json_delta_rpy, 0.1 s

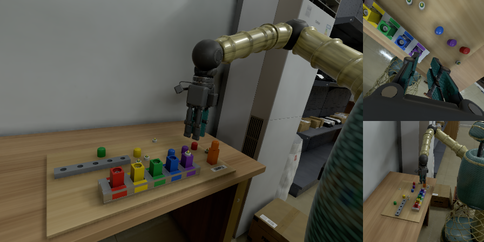R 531 35 152, 0 0 -100, 32 -95 0, 30. Camera 162 448 355, 69 -65 -30, -65 -75 13

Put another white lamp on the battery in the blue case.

{"arm": {"position": {"x": 7.6, "y": -21.6, "z": -1.9}}}
